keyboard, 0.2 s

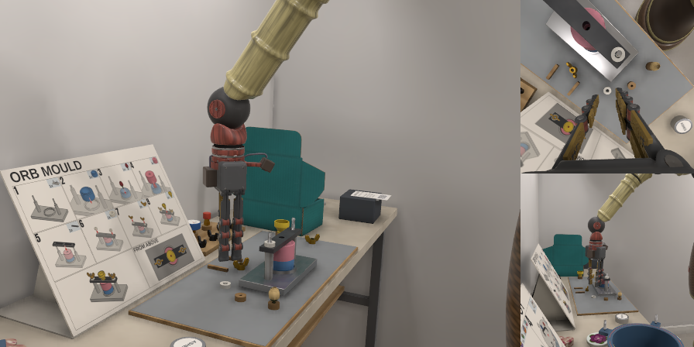R -55 343 1012, 1 100 1, 33 1 -94, 35. Camera 1259, 1 19 98, 100 -4 0

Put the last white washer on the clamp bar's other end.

> a2 f23 e5
